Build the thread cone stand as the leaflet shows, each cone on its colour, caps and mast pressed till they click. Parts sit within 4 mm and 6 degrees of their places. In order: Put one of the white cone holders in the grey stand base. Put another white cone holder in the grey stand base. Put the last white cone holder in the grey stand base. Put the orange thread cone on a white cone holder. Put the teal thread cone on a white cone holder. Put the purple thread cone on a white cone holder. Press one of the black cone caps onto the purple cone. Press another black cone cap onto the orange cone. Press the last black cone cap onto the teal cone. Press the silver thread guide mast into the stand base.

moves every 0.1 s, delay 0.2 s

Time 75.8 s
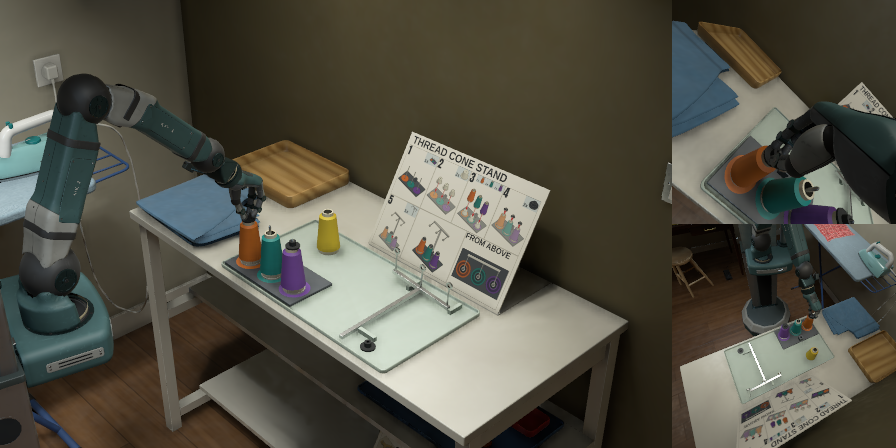C531 R445780747501600504570496571006t515534624i524555626m506555625e379675671

R500515500
R500516500i499493498m500495498
hold
hold
R500509500t500507498i499497499m500498499
R500503500t500501500i500501500m499500500
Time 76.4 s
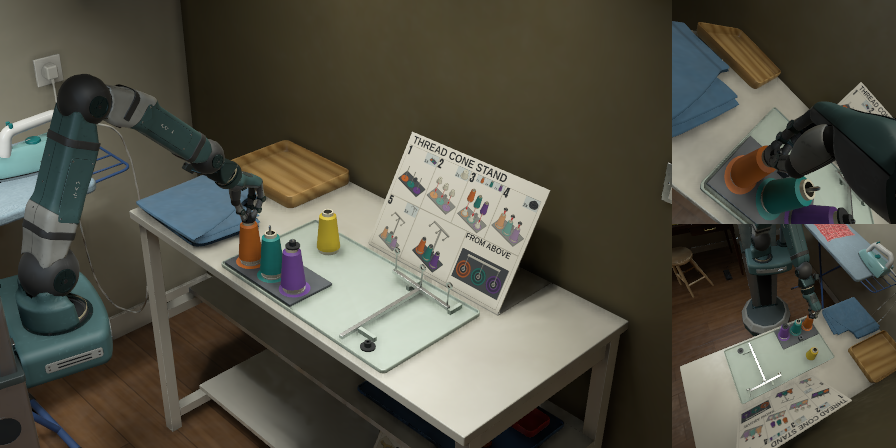C531 R445780747502600505571495571006t515533624i524554626m506555625e380675672

R500501500t500498500i500503500m500502500
R500498499t500496500i500505500m500505500
R502488497t500491500i501513500m500512500
R505479492500502500500i500512500m500512500
R515478480500505500500t500497500i500508500m500507501
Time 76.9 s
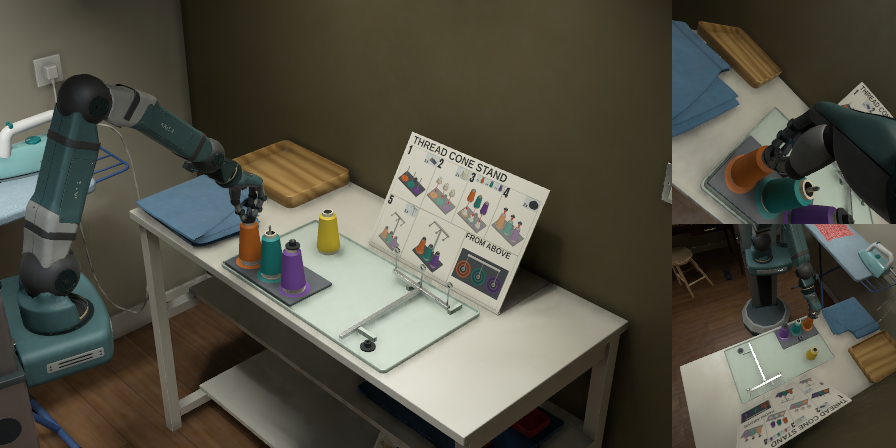C531 R445780747501600504570496571013t515530624i524558626m506558625e379675671

R525485468500508499500i499502500
R532492460500510499500
R534498456500512500500t500501500
R535500455500512500500
R535500454499512500500
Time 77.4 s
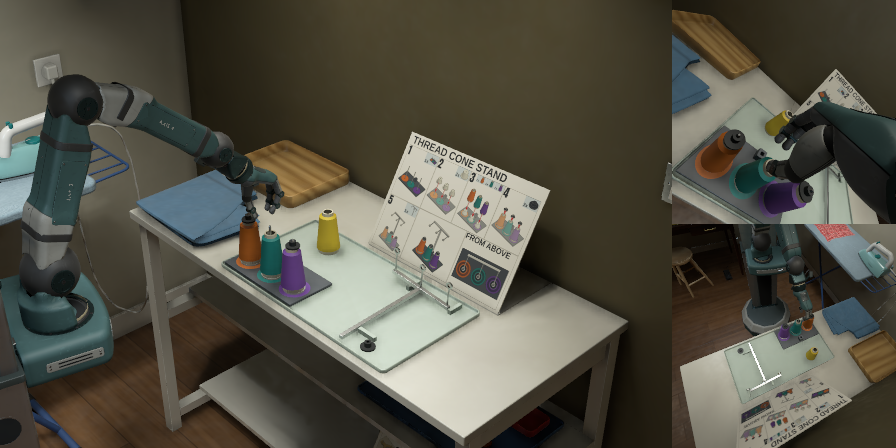C531 R456771733502600504579496561027t515525624i524568626m506568626e377672664

R535500454499511499500
R535501454499511499500
R536501454500511499500
R536500453500512499500
R535500454500511499500
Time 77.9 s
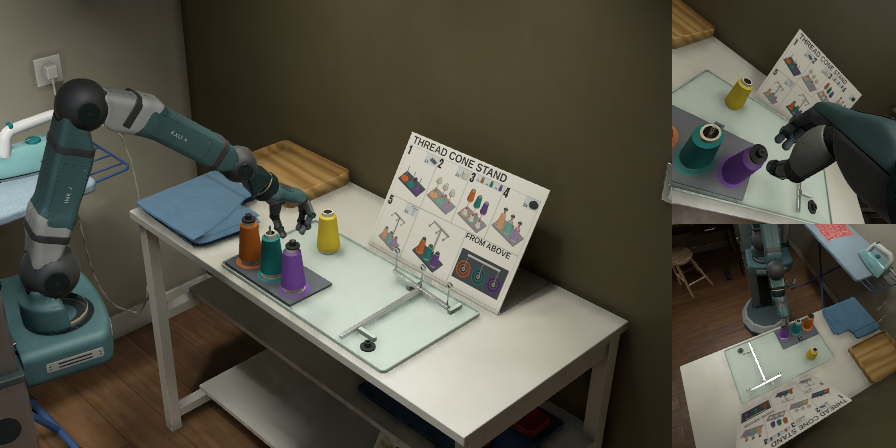C531 R474772710503600503590496543027t515526624i523568626m506567626e381672660

R535500454499510500500
R535500454499510500500
R535500453500510499500
R534500454500510499500
R534502454499509499500
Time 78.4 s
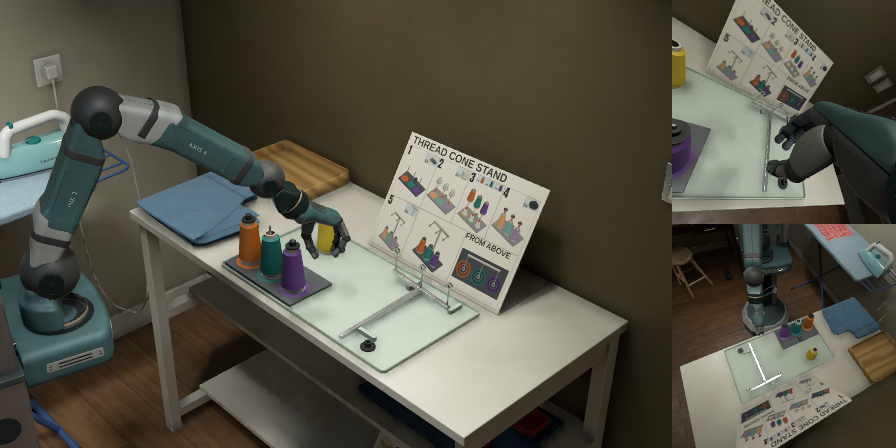C531 R492772687504600502597496525027t515526624i523568626m506567626e389675656

R533509456499508500500
R530518459499508500500
R523533468500506499500
R515545478500504499500
R508551489
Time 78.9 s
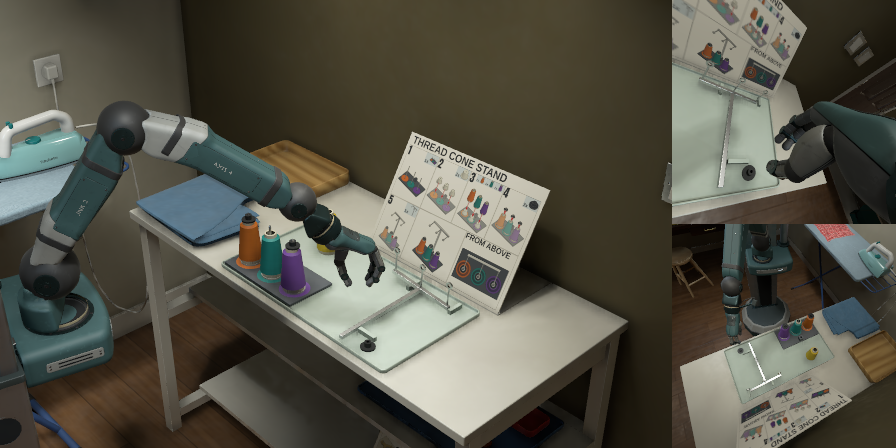C531 R507775667504600501599496510027t515526624i523568626m506567626e401680652

R503550496
R500543499
R499532499
R499517499
R500506500
